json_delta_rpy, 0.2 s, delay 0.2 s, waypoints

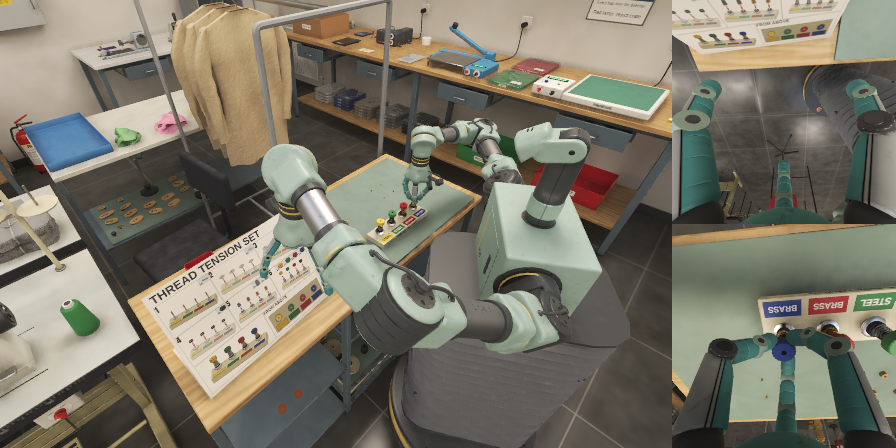R 288 -394 890, 0 0 -100, 92 40 0, 20, tips 0 -17 144, 16 3 145, -14 14 145. L 503 214 1125, 0 0 -100, -9 -100 0, 142, tips 0 82 147, 71 -41 147, -71 -41 147. Base. Camera 306 666 1664, 20 -73 -66, -97 -24 -3

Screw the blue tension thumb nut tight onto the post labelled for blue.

{"right": {"position": {"x": 1.7, "y": -1.4, "z": 1.1}, "rotation": {"roll": 0.0, "pitch": 0.0, "yaw": -0.7}, "grip": 0.16, "thumb": {"thumb_x": 0.0, "thumb_y": -2.0, "thumb_z": -0.1}, "index": {"index_x": 1.9, "index_y": 1.2, "index_z": -0.2}, "middle": {"middle_x": -1.5, "middle_y": 1.7, "middle_z": 0.0}}, "left": {"position": {"x": 0.0, "y": 0.3, "z": 0.1}, "rotation": {"roll": -0.2, "pitch": 0.0, "yaw": -0.1}}, "base": {"forward": -0.2, "left": -0.4, "turn_left": 0.0}}
